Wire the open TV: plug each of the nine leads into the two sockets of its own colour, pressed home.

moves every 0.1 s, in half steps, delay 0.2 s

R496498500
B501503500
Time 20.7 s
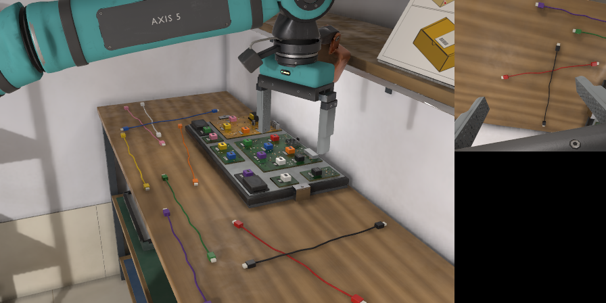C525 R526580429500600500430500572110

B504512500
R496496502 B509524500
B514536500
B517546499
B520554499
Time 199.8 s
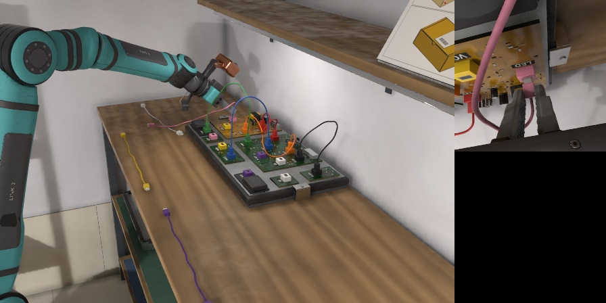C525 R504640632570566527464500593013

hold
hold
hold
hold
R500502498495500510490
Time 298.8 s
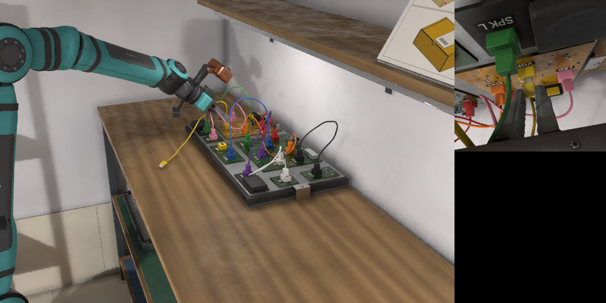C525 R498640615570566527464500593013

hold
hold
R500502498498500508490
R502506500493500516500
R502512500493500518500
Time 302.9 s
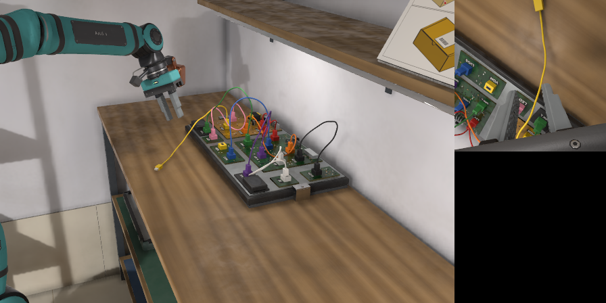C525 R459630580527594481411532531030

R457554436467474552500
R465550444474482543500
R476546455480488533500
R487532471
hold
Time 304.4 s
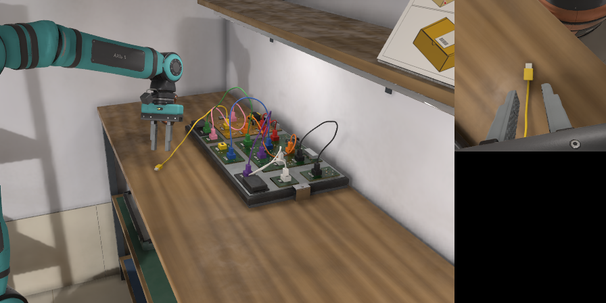C525 R451646564493595469403501525030

R497534486516530495500
R497538486
R497536490
R496530492
hold
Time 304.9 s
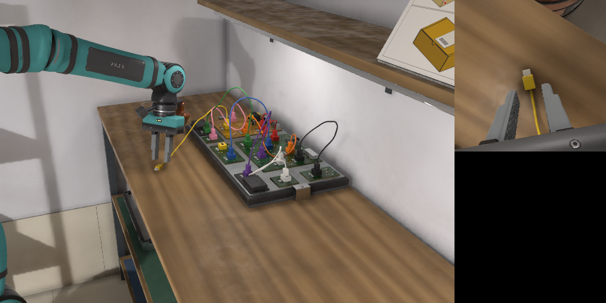C525 R452653561490597480410500543030

hold
hold
hold
R498498500500500500470
hold
hold
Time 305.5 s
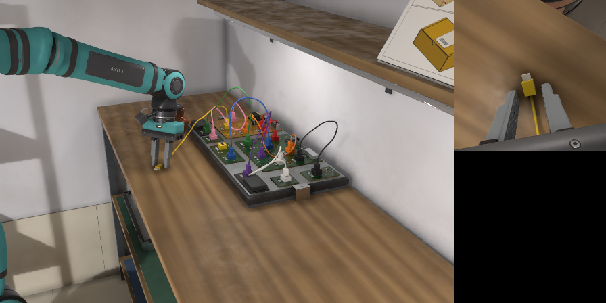C525 R451656561490597480410500543028

R500498498
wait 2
R502476500506502494500
R510452505513504487500
R526430509522510471500
R545420516530516458500
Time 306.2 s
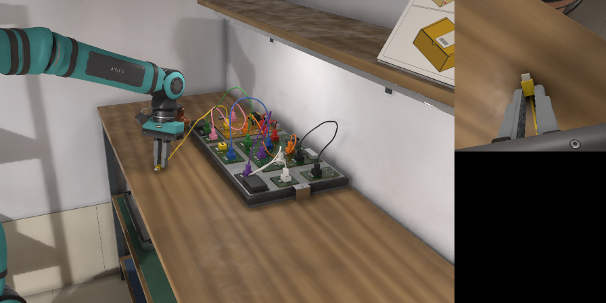C525 R452654561491598481410501544013

R563420521535524446500
R577420526539530440500
R587422529541536440500
R593424531545538440500
R598426533549540444500
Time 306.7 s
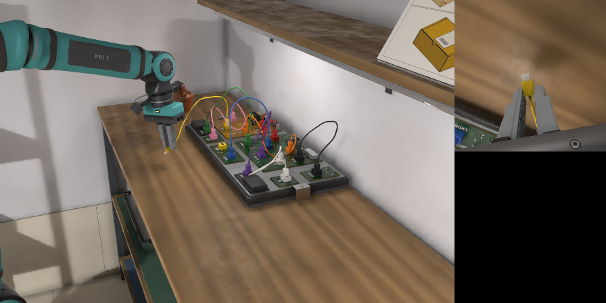C525 R464638565524597502422518560013

R602428533551540447500
R608434536555540451500
R614444538554538457500
R616468538552534465500
R614498536545528474500
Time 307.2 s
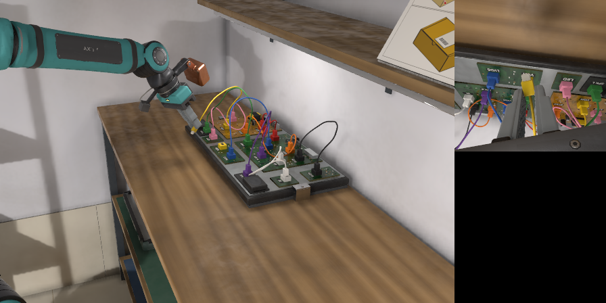C525 R482626571555581519446518582013

R595534529535522484500
R571558522524516491500
R541566514514510499500
R522560505
R508542500
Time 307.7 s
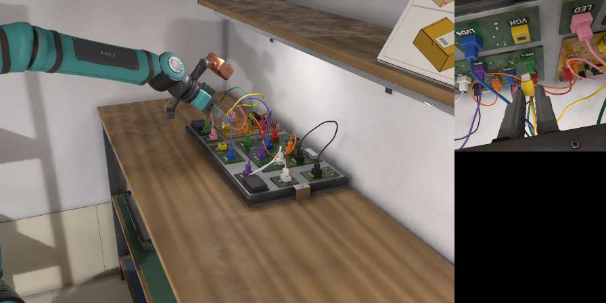C525 R502631577570566527463501593013

hold
hold
hold
hold
hold
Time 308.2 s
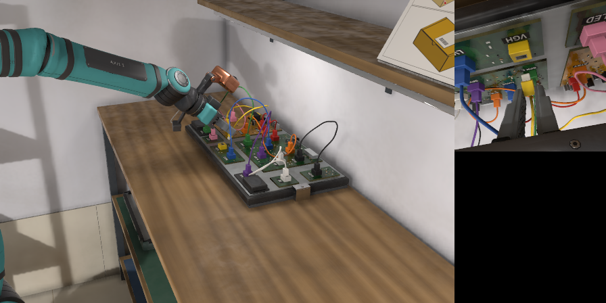C525 R503636577570566527464500593013

hold
R498500500500500500507
R496510500
R494520500
R494524500
R494520498
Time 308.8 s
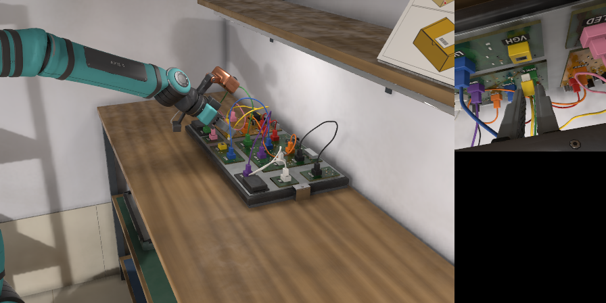C525 R503637578570566527464500593013

R488512495
R482502491
R476496491
R478492491
R482486493500500502507
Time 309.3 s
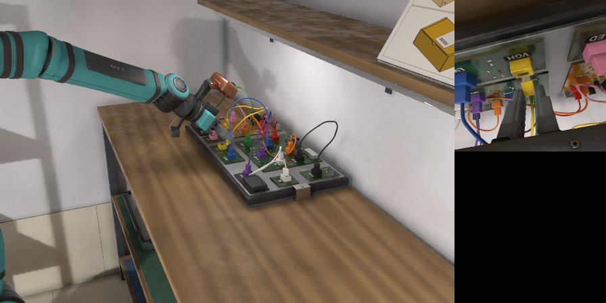C525 R501640577570566527464500593014

R486478493
R480478493
R476484491
R478494491
R486500493
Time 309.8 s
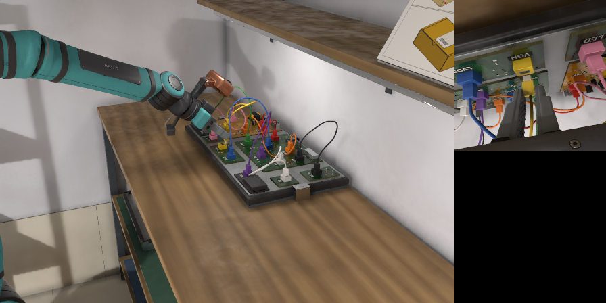C525 R498638576569567527464500593013

R494508498
R498512498
hold
hold
hold
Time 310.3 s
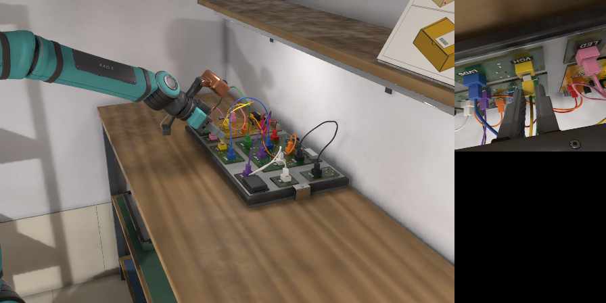C525 R496639575569567527464500593013

R500502500496500508490
R502506500493500516500
R502514500493500518500
R500520500495500510500
R498524500500500496500
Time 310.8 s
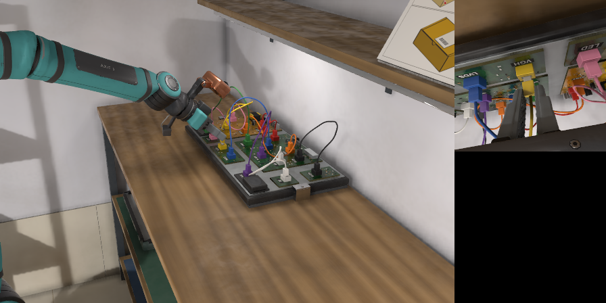C525 R496639575567570526464500593013

R496526498505502486500
R496520498509500478500
R496516498509500476500
R498510500502500492500
R500508500495500512500
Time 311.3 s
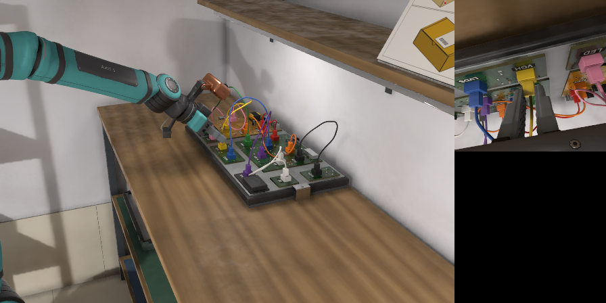C525 R496641575573562528464500593013

R500506502493500518500
R500506500495500514500
hold
hold
hold
